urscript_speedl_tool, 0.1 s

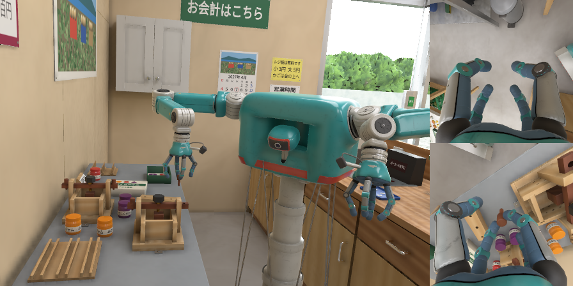R -108 372 1289, -1 100 -1, -91 -1 -42, 75, tips 0 -44 123, 13 0 126, 0 45 123, -12 0 126. L 385 303 815, -15 91 -39, -83 9 54, 44, tips 0 29 123, 29 0 123, 0 -29 123, -29 0 123. Base. Camera 1332, 1 19 98, 100 -6 0

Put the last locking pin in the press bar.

speedl(in_tool([0.218, 0.021, -0.046, 0.01, -0.03, 0.42]), a=5) # right
rq_move(102) # right
set_thumb([0.000, 0.000, 0.000]) # right
set_index([0.000, 0.000, 0.000]) # right
set_middle([0.000, 0.000, 0.000]) # right
set_ring([0.000, 0.000, 0.000]) # right
speedl(in_tool([0.000, 0.000, 0.000, 0.00, 0.00, 0.00]), a=5) # left
rq_move(165) # left
set_thumb([0.000, 0.000, 0.000]) # left
set_index([0.000, 0.000, 0.000]) # left
set_middle([0.000, 0.000, 0.000]) # left
set_ring([0.000, 0.000, 0.000]) # left
set_base([0.000, 0.000, 0.00])
